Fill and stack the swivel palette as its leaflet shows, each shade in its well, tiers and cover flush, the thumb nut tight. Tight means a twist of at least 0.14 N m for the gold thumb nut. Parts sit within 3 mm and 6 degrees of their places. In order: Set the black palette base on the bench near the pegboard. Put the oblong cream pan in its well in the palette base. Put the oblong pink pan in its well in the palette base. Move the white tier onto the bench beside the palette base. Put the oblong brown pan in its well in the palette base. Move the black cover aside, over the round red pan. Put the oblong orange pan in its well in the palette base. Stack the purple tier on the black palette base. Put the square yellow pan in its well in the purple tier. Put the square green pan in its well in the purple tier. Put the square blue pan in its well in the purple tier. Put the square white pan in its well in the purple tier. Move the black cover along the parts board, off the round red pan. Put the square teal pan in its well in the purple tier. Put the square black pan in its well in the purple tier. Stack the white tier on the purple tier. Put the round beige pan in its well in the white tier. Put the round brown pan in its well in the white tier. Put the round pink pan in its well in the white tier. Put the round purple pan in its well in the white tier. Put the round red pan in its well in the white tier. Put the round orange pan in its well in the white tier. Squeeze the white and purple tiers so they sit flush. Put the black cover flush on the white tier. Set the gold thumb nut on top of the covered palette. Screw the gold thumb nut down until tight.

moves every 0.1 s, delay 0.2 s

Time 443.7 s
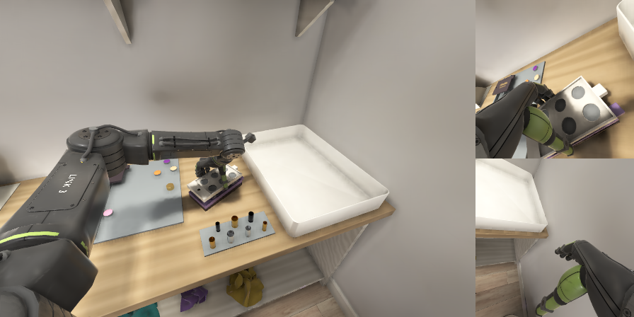C538 R603572283500600500538500592096t515488623i521606624m504606625r487607622l472604602e630550197 L479615379499600497571498430091t515510624i521404625m504404625r487404622l473410609e429553331

L500499500499500500500
hold
L500499500
L500498500500500499500
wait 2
Lt499461503i500526500r501505500
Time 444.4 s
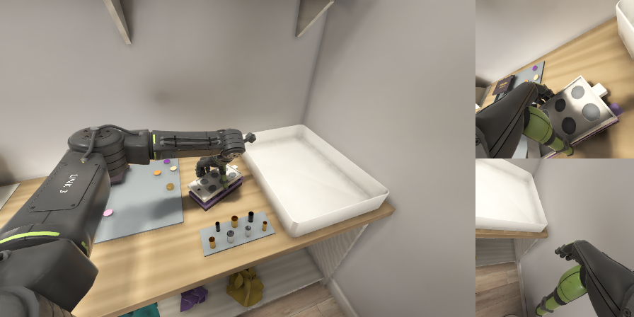C538 R603572283500600500538500592096t515488623i521606624m504606625r487607622l472604602e630550197 L479616379500600496571497430091t515510624i521404625m504403625r487404622l473410609e429553331

L499499499
L499502499
L499505499
L499507499e503501501
L499508499e503500501
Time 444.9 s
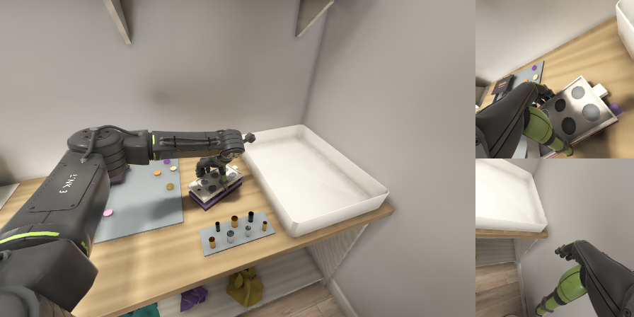C538 R603572283500600500538500592096t515488623i521606624m504606625r487607622l472604602e630550197 L479616379500600496571497430091t515510624i521404625m504404625r487403622l473410609e429554331

L499507499
L499505499
Lt501461503
hold
hold
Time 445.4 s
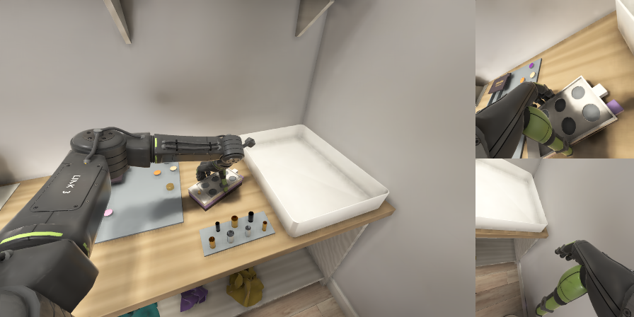C538 R603572283500600500538500592096t515488623i521606624m504606625r487607622l472604602e630550197 L479620379500600496571497430091t515510624i521404625m504404625r487403622l473410609e429554331

L499499499t500481504i500513501m500505500r500503500
Lt499500500i500501500m500500501r500499500
Lt500502499i500498500m500498500r500498500l500498499
Lt500503499i500495500m500495500r500496500l500496499
L499495499t500507496i500487498m500487498r500488498l500487494
L499491499t500509494i500486496m500488497r500487498l500486493
L500487499t500504498i500492497
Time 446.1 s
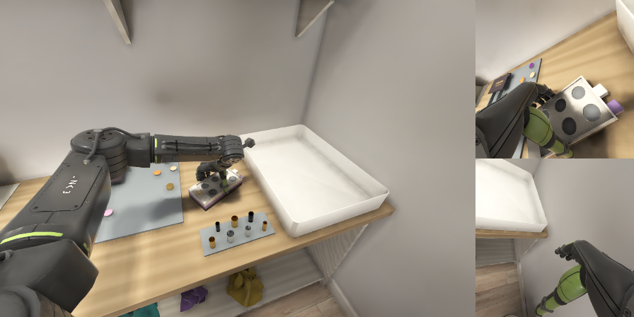C538 R603572283500600500538500592096t515488623i521606624m504606625r487607622l472604602e630550197 L479620379500600496571497430096t515513622i521400625m504400626r487401622l473406607e429555331

L500485500t500499501l499493496
L499489500i500498499m500499500
Li500496498
Lt500499500l499496497
hold
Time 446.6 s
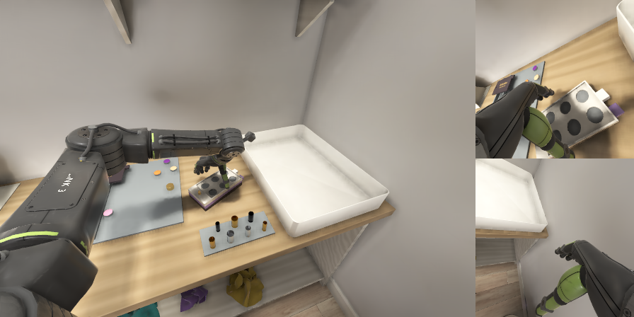C538 R603572283500600500538500592096t515488623i521606624m504606625r487607622l472604602e630550197 L479615379500600496571497430096t515517621i521393624m504389623r487389620l473395602e429552331

hold
Li499497498m500507501r500502500
Lt500499501i497498499m500531497r500521501l500505502
Lt500497502i496500500m501556478r501553489l502535505
Lt500496502i496501500m502557456r502566460l506562485
Li497501500m502535460r502547450l506559458
Lr502520462l504531457
Lr501503485l501506472
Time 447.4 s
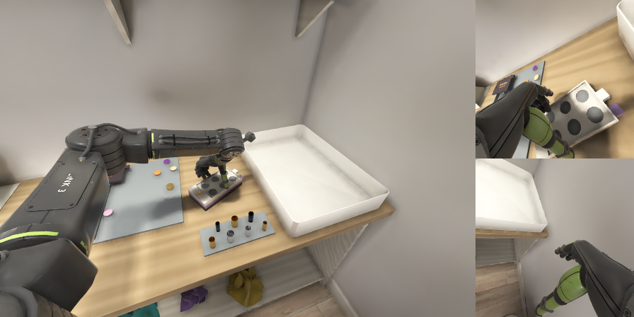C538 R603572283500600500538500592096t515488623i521606624m504606625r487607622l472604602e630550197 L479615379500600496571497430087t515515622i518393624m504434612r488427617l474416609e429552331

Lm500501494l500499490
Lr500500495
Lt500494502i500506502r500499495l500500498
L498493500t500484501i500517499
L495486502t500484500i500516499
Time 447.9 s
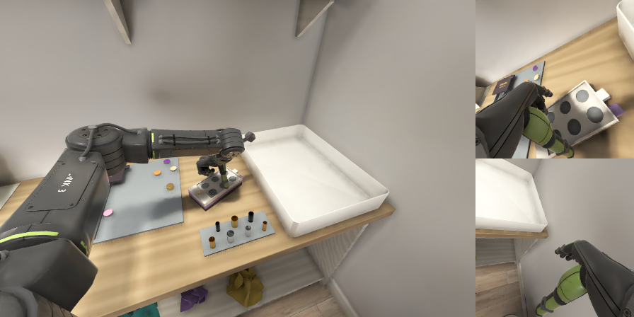C538 R603572283500600500538500592096t515488623i521606624m504606625r487607622l472604602e630550197 L479615379500600496571497430072t515512623i515394624m506456576r490460570l479461561e429552331

L482484510i500512495
L467488519501500500500t500493494i501512483
L454493526501499500500t501490488i501511485e476496491
L446497530501499500500t501490484i501510488e474497489
L443499532502499500500t501490487i500502497e477500490
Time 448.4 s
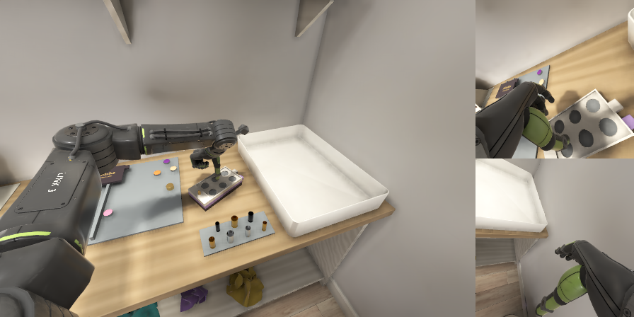C538 R603572283500600500538500592096t515488623i521606624m504606625r487607622l472604602e630550197 L472610384500600496571497430043t515495623i515416619m506456575r490460566l478461560e423551330

L443500532502498500500t500495494i500501499e481502491
L444504531502498500500t499497500i501505499m500500499r500500499l501500499e486504493
L447511530502498501500t499500500i500502500r500501500l501500500e491506495
L462524521502499501500t500496498i500504499r500500499l500500499e499511500
L480535511t501487495i501509497m500500497r500500498l500499498e503514501
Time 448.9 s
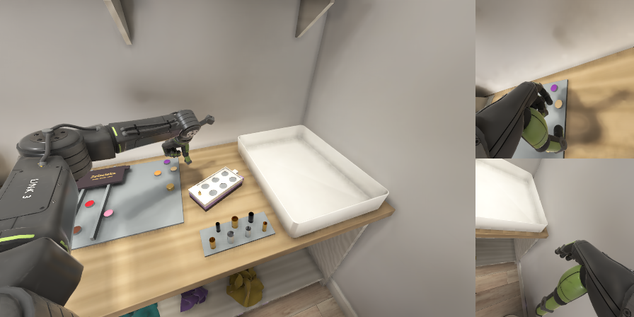C538 R604572283500600500538500592096t515488623i521606624m504606625r487607622l472604602e630550197 L446610399500600498573498432027t516482607i516425607m506456575r490460566l478461560e413551325

L493534503t500499499i500501500m500500501r500499500l500499500
L498524500t500501501i499497502m500500501r500500501l500500501
L500513499t500505502i499494502
L501504499501500500500
hold
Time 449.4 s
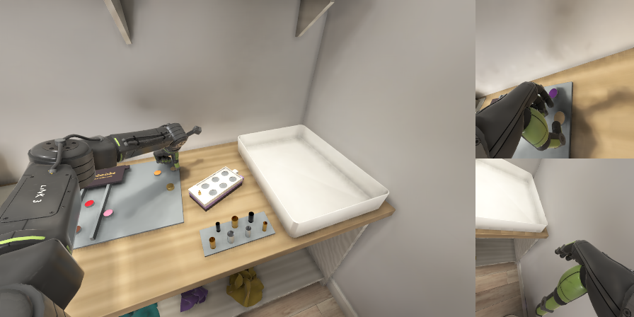C538 R604572283500600500538500592096t515488623i521606624m504606625r487607622l472604602e630550197 L431625407499600499574500433019t516477606i517430607m506456574r490459565l479461559e414557325

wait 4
L500498499
hold
hold
hold
L500502498
L499505496
L499507496
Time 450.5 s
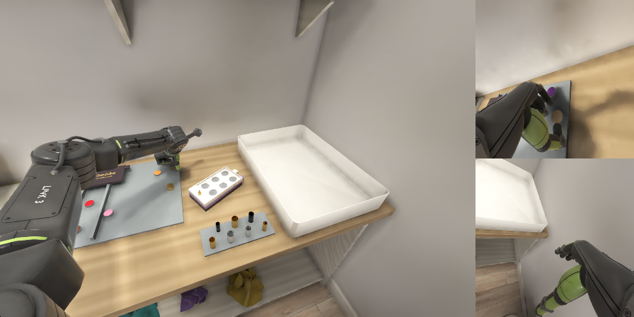C538 R604572283500600500538500592096t515488623i521606624m504606625r487607622l472604602e630550197 L432627407499600500574501433022t516479607i517427607m506456574r490460566l478461560e414558325

L499507498500500499500
L500505499
L500503499
L500501499
L500501499
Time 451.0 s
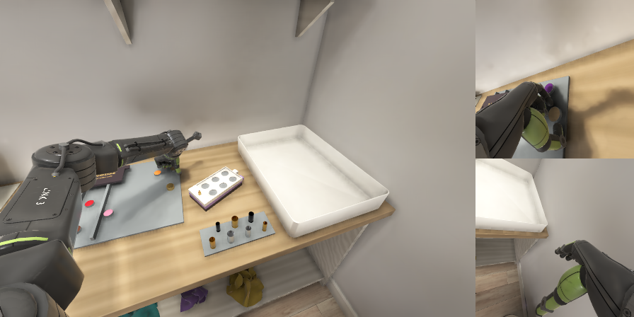C538 R604572283500600500538500592096t515488623i521606624m504606625r487607622l472604602e630550197 L431630406500600500574500433022t516479607i517427607m506456574r490460566l478461560e414559325

hold
Li500500501
Lt501495500i500504501
hold
Li501505501
Li500505501
hold
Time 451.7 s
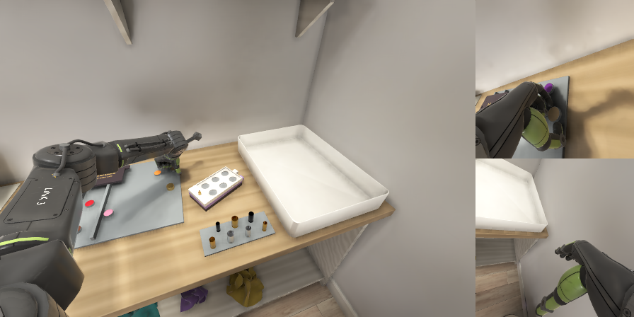C538 R604572283500600500538500592096t515488623i521606624m504606625r487607622l472604602e630550197 L431630406500600501574500433017t517476607i517430607m506456574r490460566l478461560e414559325

Lt500499500i500505500
Lt500501500i500501500
Lt500499499i501502499m500500498r500500498l501500498
L500499499t500497498i500503498m500500497r500500497
L500492499i500503499m500500497l501499497
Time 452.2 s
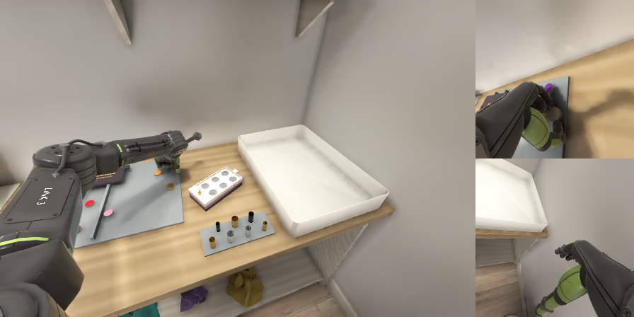C538 R604572283500600500538500592096t515488623i521606624m504606625r487607622l472604602e630550197 L431630406500600501574500433014t517474607i517434608m506456574r490460566l478461560e414559325

L502482499t500496499i500505499m500500497r500500497l501499497
L509470497m500500497r500500497
L519465495m500500497r500500497l500500498
L537473491m500500497r500500497l500500498e512487508
L554486487
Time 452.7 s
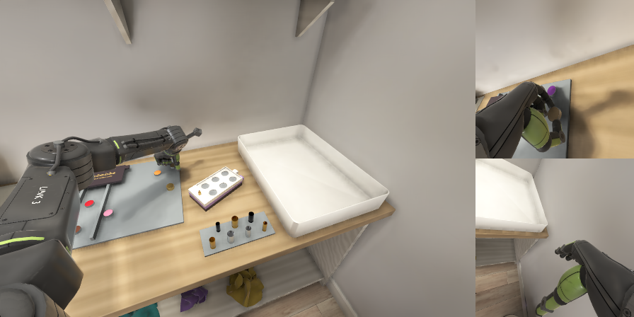C538 R604572283500600500538500592096t515488623i521606624m504606625r487607622l472604602e630550197 L433624406500600500574500433012t517473606i517434607m506456570r490460562l479460556e413557324

L563495485499501501500i501505498m500500497r500499497l500499498
L563498484
L562500484500502500500m500500497l500499498e535500512
L561500484m500499498r500499498e537500510
L554502486e538503509
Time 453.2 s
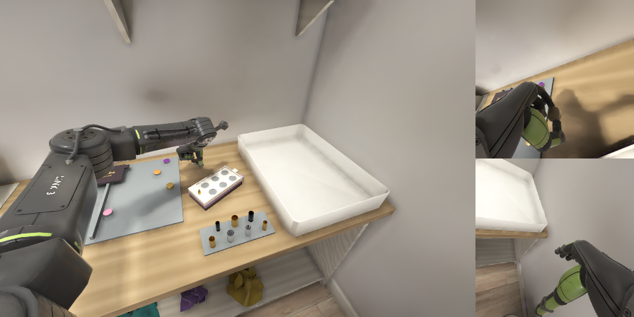C538 R604571283500600500538500592096t515488623i521606624m504606625r487607622l472604602e630550197 L460616399500600500573500432012t517473606i517434608m506456565r490459558l479459553e424553330

L544507489e534506506
L526511493m500499499r499499499l500499499e523506503
L510512497e511506501
L501510499
hold
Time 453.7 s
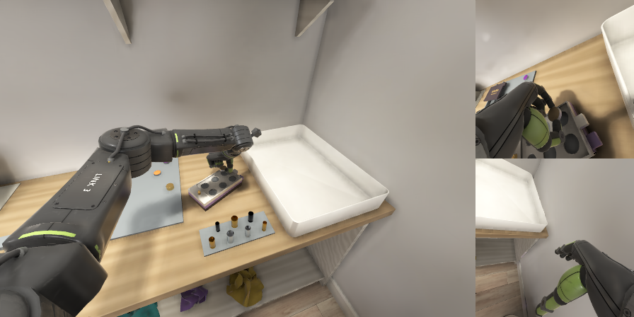C538 R603572283500600500538500592096t515488623i521606624m504606625r487607622l472604602e630550197 L486620393500600500572500431013t517473606i518434608m506455563r490458556l478459551e441556334

hold
L499499499
hold
Lt500498499i500504499
Lt500499500i500501500
Lt500501500i500499500
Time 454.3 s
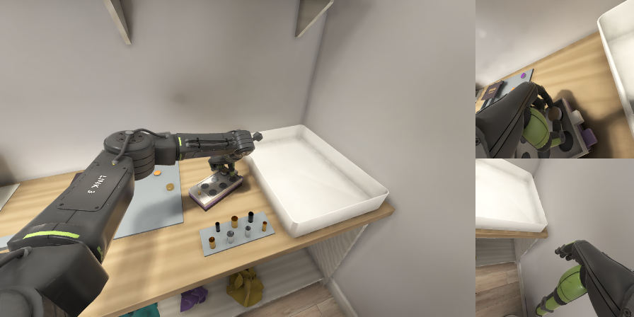C538 R603572283500600500538500592096t515488623i521606624m504606625r487607622l472604602e630550197 L486622393500600500572500431013t517473606i518434608m506454563r490458556l478458551e442557334

Lt500504500i500497500
Lt499506501i499495500
Lt499507500i499493500m500501505r500500503l500502504
Lt499503500i499493500m500502507r500501503l500501503
Lt500501499m500502507r500502507l501502506
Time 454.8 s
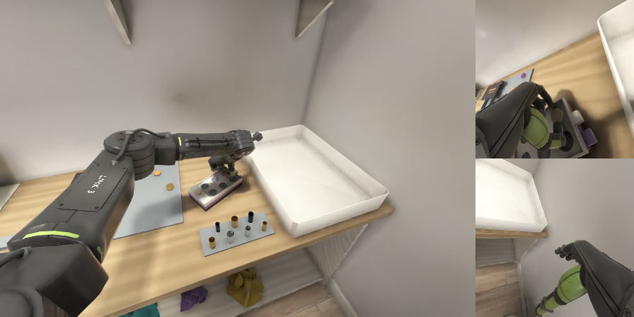C538 R603572283500600500538500592096t515488623i521606624m504606625r487607622l472604602e630550197 L486622393500600500572500431020t517477607i517431608m506455563r490458556l478458551e442557334

Lm500501507r500500504l501500503
Lr500501503l500500503
Lr500500502l500500502
Lr500500502
Lm500500501r500500502
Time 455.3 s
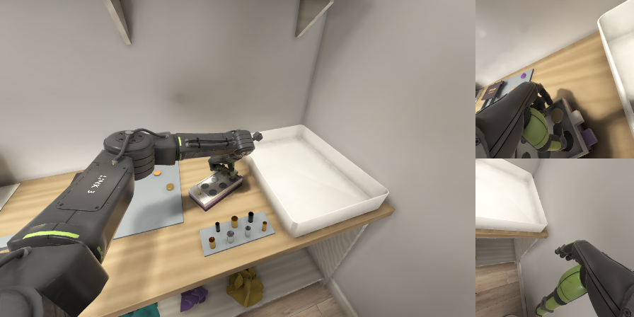C538 R603572283500600500538500592096t515488623i521606624m504606625r487607622l472604602e630550197 L486622393500600500572500431023t517479606i516425607m506457573r490459563l478460557e442557334

Li500501500r500500502l501500501
hold
L498500500
Lr500501501l500501501
hold
Li500500501
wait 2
L496492498i500500501
L491485495
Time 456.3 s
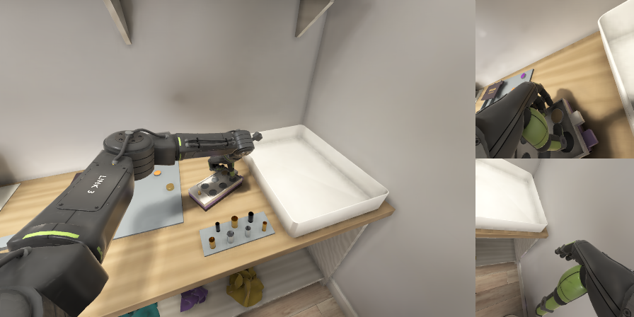C538 R603572283500600500538500592096t515488623i521606624m504606625r487607622l472604602e630550197 L486622393500600500572500431022t517479606i517427607m506457574r490460566l478461560e442557334

L476485487
L459490479500501500500
L447494473500504500500i500500499
L441498469499506500500e435493475
L438500468499508500500
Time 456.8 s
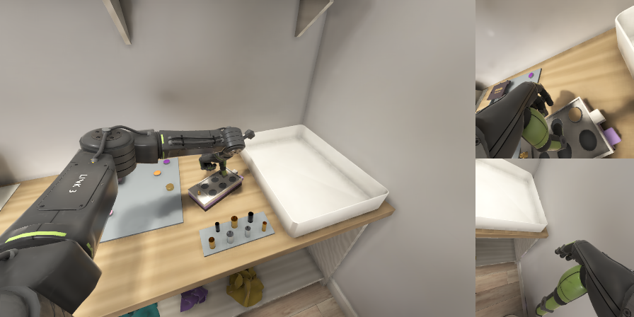C538 R603572283500600500538500592096t515488623i521606624m504606625r487607622l472604602e630550197 L479618389500600500572500431022t517479606i517427608m506457574r490460566l478461560e430554331

L439499468499510500500
L440499468499510500500
L440499468499510500500
L439499468499510500500
L439499468500510499500
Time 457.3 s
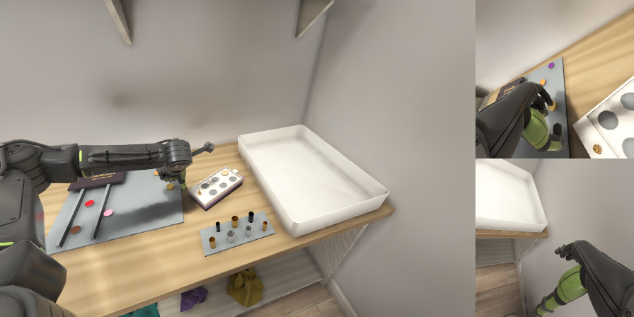C538 R604572283500600500538500592096t515488623i521606624m504606625r487607622l472604602e630550197 L445617372500600500560500420022t517479606i517427607m506457574r490460566l478461560e396553312

L440499468500510499500
L440499468500510500500e473502423
L440499468500510500500e481503423
L440499468500510500500e490501427
L439499468500509500500e497497433
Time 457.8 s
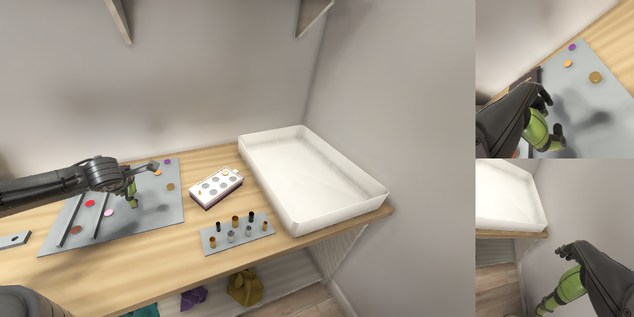C538 R604572283500600500538500592096t515488623i521606624m504606625r487607622l472604602e631550197 L413617355500600500544500410022t517479606i517427607m506457574r490460566l478461560e375553275

L442502470500507500500e502495445
L451511475500504500500e504495461
L463520481e502497477
L480523489e500500492
L494519497e501505501
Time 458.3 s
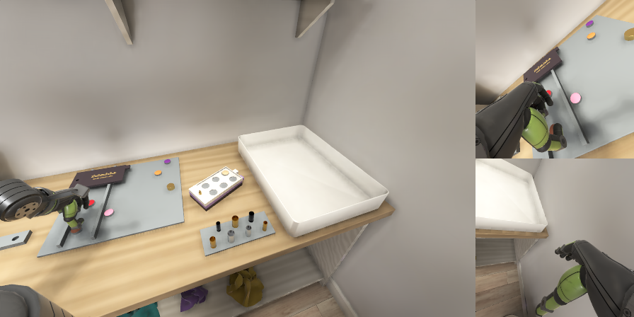C538 R604572284500600500538500592096t515488623i521606624m504606625r487607622l472604602e631550198 L382619339500600500531500405022t517479606i517427607m506457574r490460566l478461560e373552244

L501511501
hold
hold
hold
hold
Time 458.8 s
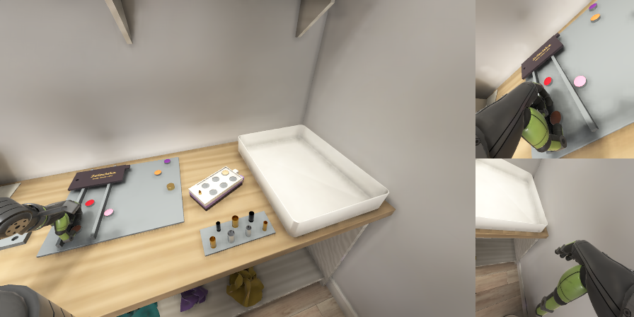C538 R604572283500600500538500592096t515488623i521606624m504606625r487607622l472604602e631550198 L377627336500600500531500405022t517479606i517427607m506457574r490460566l478461560e373553242

hold
L502499502
hold
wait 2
L498501499
L496503497
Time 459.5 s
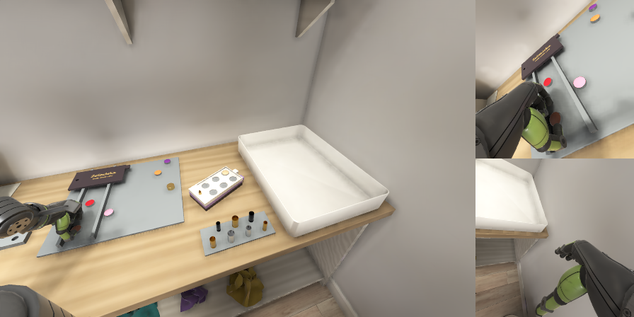C538 R604572283500600500538500592096t515488623i521606624m504606625r487607622l472604602e631550198 L377627336500600500531500405022t517479606i517427607m506457574r490460566l478461560e373553242

L496506497
L498507498
L500507500499501501500
L500505501
L501502501500500500500
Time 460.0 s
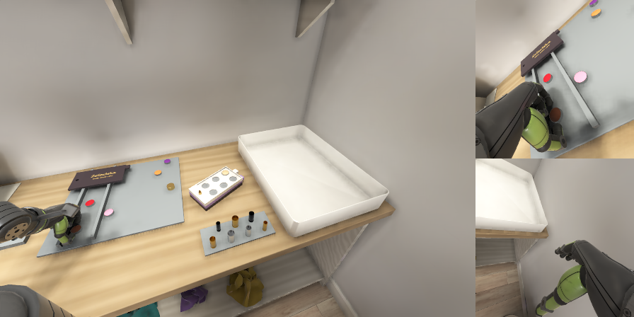C538 R604572283500600500538500592096t515488623i521606624m504606625r487607622l472604602e631550198 L376630335500600500531500405022t517479606i517427607m506457574r490460566l478461560e373553242

Li500500501
hold
L500500500
Lt500495500i500504501
Li500505500
hold
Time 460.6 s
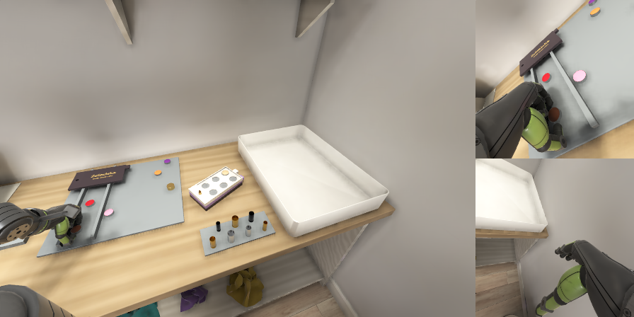C538 R604572283500600500538500592096t515488623i521606624m504606625r487607622l472604602e631550198 L376630335500600500530500405022t517479606i517427607m506457574r490460566l478461560e373553242

Lt501498500i501505500
hold
Lt500498500i500504501
Lt500501500i499500500
Lt500499499i500502499m500500498r500499498l501500499
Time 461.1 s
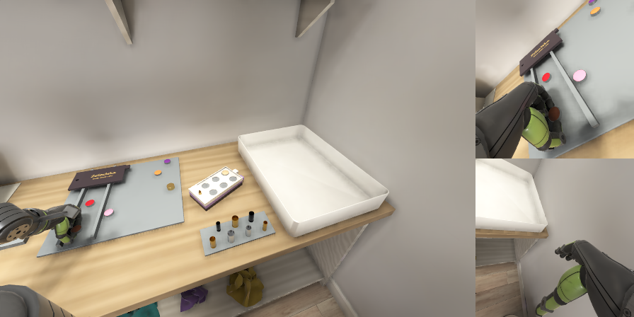C538 R604572283500600500538500592096t515488623i521606624m504606625r487607622l472604602e631550198 L376630335500600500530500405014t517475606i518434607m506457574r490460566l478461560e373553242

L501499500t500497498i500503498m500500497r500500497l501500497
L501491501m500500497
L502481502t500496499i500504499m500500497r500500497
L510471506i501505499m500500497r500500497l501499497
L521466511500501500500m500500497e500497504
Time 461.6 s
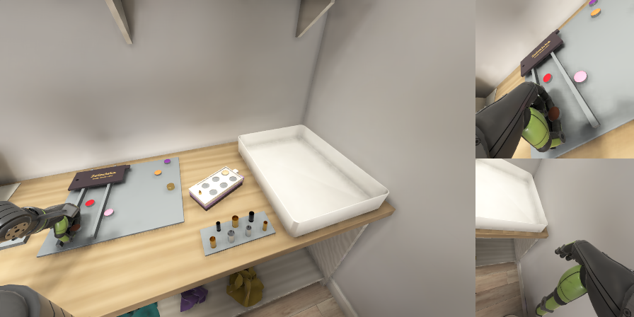C538 R604572283500600500538500592096t515488623i521606624m504606625r487607622l472604602e631550198 L376628335500600500530500405012t517473605i518434607m506457571r490460563l479461557e373553242

L538475519500506500500m500500497r500500497e498501518
L552488526500510500500m500500497r500499497l500500498e495503531
L559496530499514500500e496503541
L560499530499516500500m500500497r500499497l500500498e499503546
L559500529500517500500
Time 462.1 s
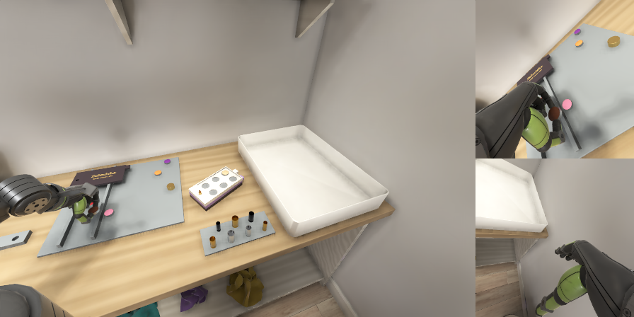C538 R604572283500600500538500592096t515488623i521606624m504606625r487607622l472604602e631550198 L394617344500600500521500402012t517473606i518434607m506457567r490460559l479460554e372552248

L559500529501517500500
L559499528500517499500m500499498r500499499l500499499
L560499528500517499500
L560499529500517500500
L559500529500517500500m500499500r499499499l500499499
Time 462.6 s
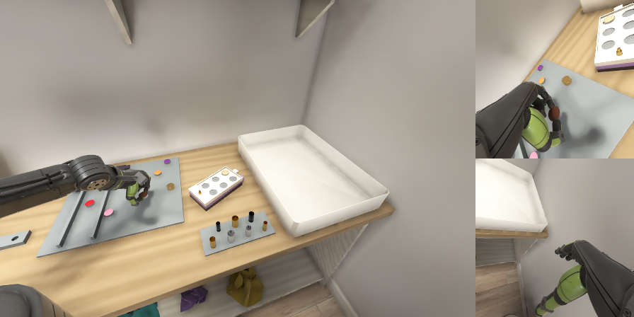C538 R604572283500600500538500592096t515488623i521606624m504606625r487607622l472604602e631550198 L425617359500600499489499401012t517472606i518434608m506456563r490459557l479460552e374552275

L559500528501517499500
L559499528501517499500e530499549
L559499528500515500500
L557499528501511500500
L551503524501506500500
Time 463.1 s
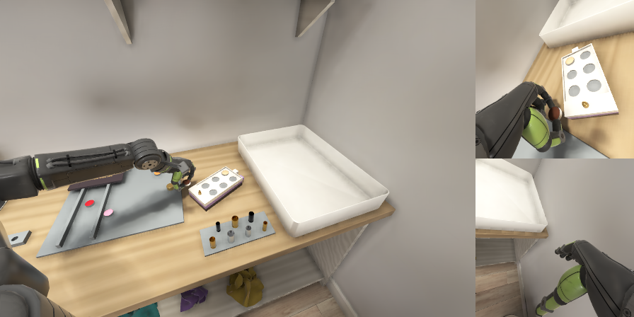C538 R604572283500600500538500592096t515488623i521606624m504606625r487607622l472604602e630550197 L457617375500600499459499409013t517472606i518434608m506455563r490458556l478458551e388553302

L542505520
L526511511
L510514504501500499500
L500509500
hold
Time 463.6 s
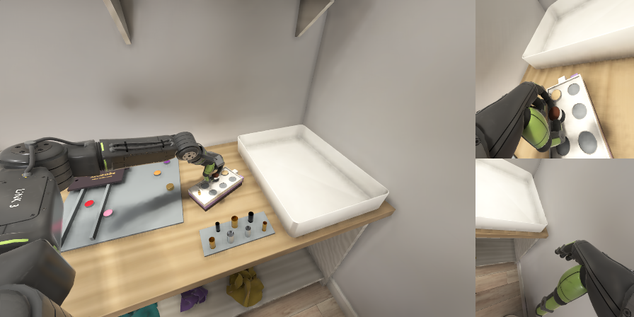C538 R603572283500600500538500592096t515488623i521606624m504606625r487607622l472604602e630550197 L478621385499600499451499413013t517472606i518434608m506455563r490458556l478458551e406555320

hold
hold
hold
hold
hold
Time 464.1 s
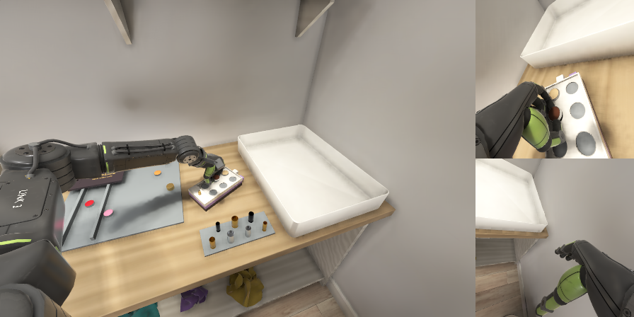C538 R604572283500600500538500592096t515488623i521606624m504606625r487607622l472604602e630550197 L478623385500600500451500413013t517472606i518434608m506455563r490458556l478458551e406556320

L498498498
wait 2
L500499499
hold
L500500499
L499501500
L498501501
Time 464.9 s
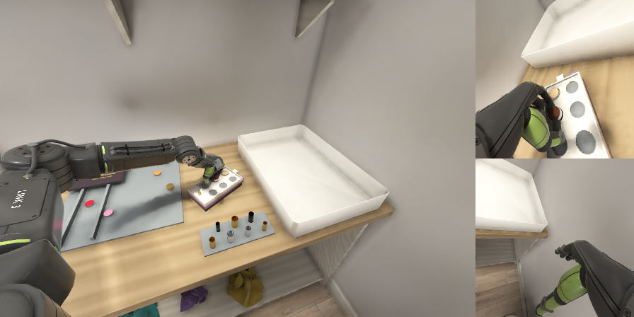C538 R604572283500600500538500592096t515488623i521606624m504606625r487607622l472604602e630550197 L478622385500600500451500413013t517472606i518434608m506455563r490458556l478458551e406556320

hold
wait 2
Lt500499500i500503499
Lt499500500i500501500
Lt500502500i500498500
Lt500504500i500496500
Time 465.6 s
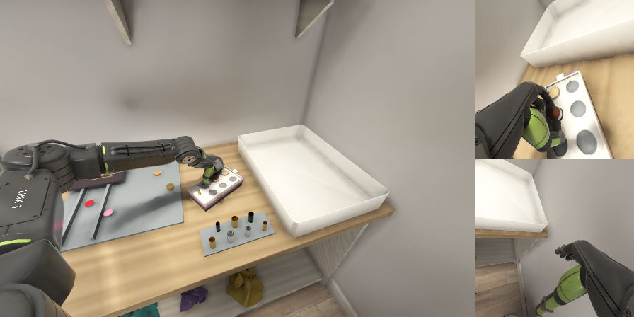C538 R604572283500600500538500592096t515488623i521606624m504606625r487607622l472604602e630550197 L478623386500600500451500413013t517472606i518434608m506455563r490458556l478458551e406556320

Lt499507500i499493500m500501503r500501502l500501501
Li499494500m500501507r500502506l501503503
Lt499503500i499497500m500502507r500501505l501502505
Lm500501507
Lt501499500m500500505r500500502l500500502
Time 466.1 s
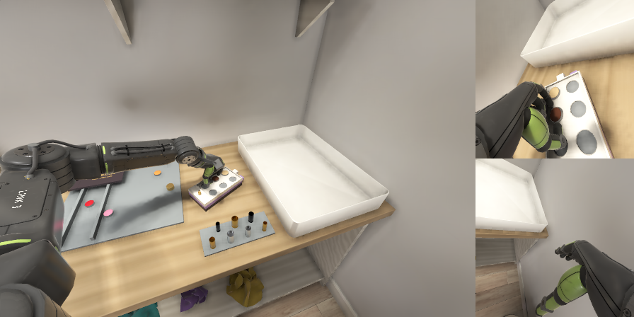C538 R604572283500600500538500592096t515488623i521606624m504606625r487607622l472604602e630550197 L478623386500600500451500413022t516479607i517428608m506456566r490459558l478460552e406556320

Lr500500502l500499503
hold
Lr500500502
Lr500500502l500500502
L498495498r500500502
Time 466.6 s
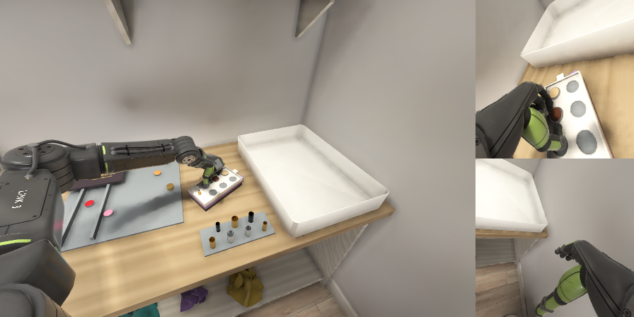C538 R604572283500600500538500592096t515488623i521606624m504606625r487607622l472604602e630550197 L478623386500600500451500413022t517479607i516427608m506456574r490459563l478460557e406556320

L496487497r500500502
L486484493l501501501
L469487487500499500500
L452492481500493501500
L443496476500486502500
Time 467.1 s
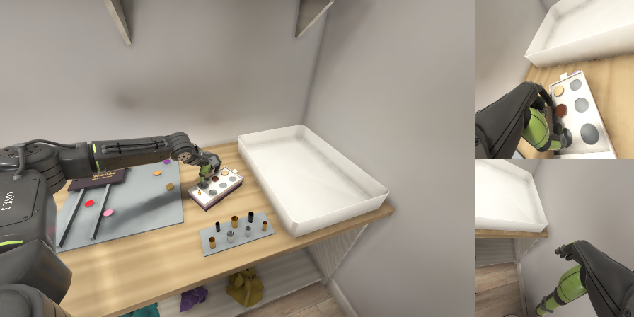C538 R603572283500600500538500592096t515488623i521606624m504606625r487607622l472604602e630550197 L475619384500600500451500413022t517479607i516427608m506456574r490459565l478460559e403555318

L440498474500481503500
L438499474500479503500
L438499474500478503500
L439499475500478503500
L439499475500478504500
